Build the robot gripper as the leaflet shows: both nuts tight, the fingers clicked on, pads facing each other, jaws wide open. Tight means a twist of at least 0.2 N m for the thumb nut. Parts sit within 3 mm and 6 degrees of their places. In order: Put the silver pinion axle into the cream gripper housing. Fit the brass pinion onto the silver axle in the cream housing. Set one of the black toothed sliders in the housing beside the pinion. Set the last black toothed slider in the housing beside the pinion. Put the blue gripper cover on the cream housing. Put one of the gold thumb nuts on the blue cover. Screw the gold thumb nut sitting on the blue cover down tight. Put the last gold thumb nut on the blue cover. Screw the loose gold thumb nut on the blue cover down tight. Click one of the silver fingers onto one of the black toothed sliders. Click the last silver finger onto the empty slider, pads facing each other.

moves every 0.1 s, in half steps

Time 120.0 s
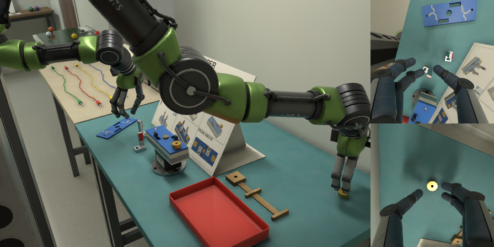C527 R589636424500600500439499421036t500473646i512526646m488526647e497554397 L449618509485599506569506572025t500511646i512460647m488477647e358555491

hold
R499508502501500498500
R502518501
R502528501
R502532501
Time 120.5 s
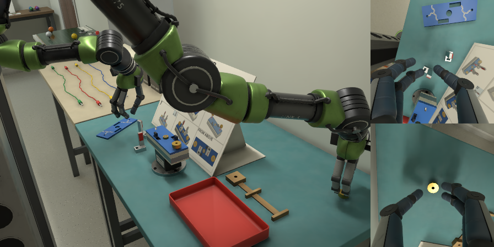C527 R589639425500600500439500421036t500473646i512526646m488526647e499553397 L449618509485599506569506572025t500511646i512460647m488477647e358555491

R502528501
R499522502
hold
hold
hold
Rt500504500i500496500m500496500
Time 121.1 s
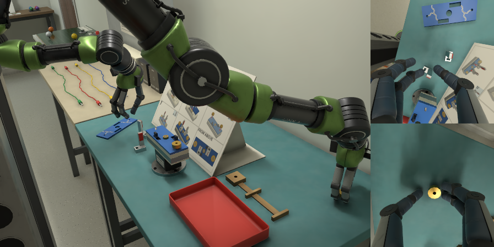C527 R590644425500600500439500421036t500473646i512526646m488526647e501551398 L449618509485599506569506572025t500511646i512460647m488477647e358555491

R498500499502502501500t500512500i500488500m500488500
Rt500512500m500488500
Rt500503499i500498499m500498499
Rt500507497i500495498m500494498
Rt500513494i500491496m500490496
